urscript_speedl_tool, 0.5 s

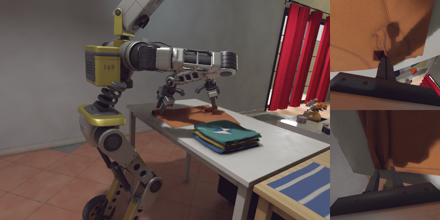R -8 319 1131, -28 85 44, 46 53 -72, 31. L 324 310 1263, 31 91 28, -3 -29 96, 2. Base. Camera 1130, 2 28 96, 100 -6 0

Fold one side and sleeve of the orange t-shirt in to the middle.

speedl(in_tool([0.000, 0.035, -0.032, 0.05, 0.00, 0.00]), a=5) # right
rq_move(172) # right
speedl(in_tool([0.014, 0.074, -0.061, 0.05, 0.04, -0.12]), a=5) # left
rq_move(255) # left
set_base([0.000, 0.000, 0.000])
